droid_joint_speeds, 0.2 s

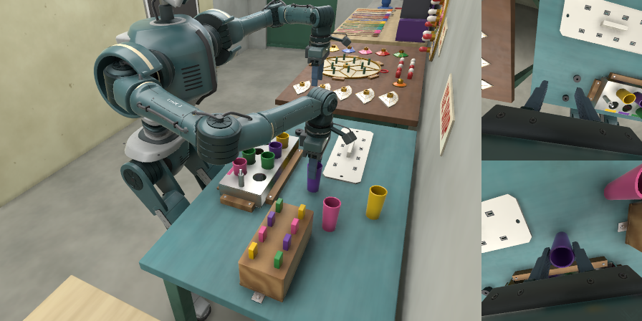R joints 81 18 -88 84 -98 88 -114, 486 -38 77, 0 1 -100, 0 -100 -1, 41. L joints 102 74 -92 117 97 -97 43, 385 332 195, 0 1 -100, -1 -100 -1, 53. Torso joints 371. Base. Camera 645 -785 627, -38 73 -57, 90 43 -5

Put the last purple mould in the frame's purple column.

[0.19, 0.05, 0.13, 0.28, 0.17, 0.23, 0.21, 0.67, 0.00, 0.00, 0.00, 0.00, 0.00, 0.00, 0.00, 0.52, 0.000, 0.000, 0.000, 0.00]
